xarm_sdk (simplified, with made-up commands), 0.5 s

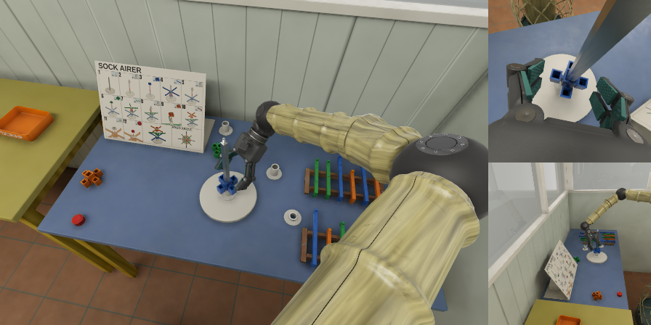R 707 -153 854, -54 38 -75, 58 81 0, 90. Camera 273 -302 1552, 58 14 -80, 25 -97 1
arm.set_servo_cartesian([706.5, -152.8, 854.0, 179.9, -41.2, 144.5])
arm.set_gripper_position(682)

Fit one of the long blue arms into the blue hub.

arm.set_servo_cartesian([721.0, -237.5, 878.3, 180.0, -35.2, 152.8])
arm.set_gripper_position(379)
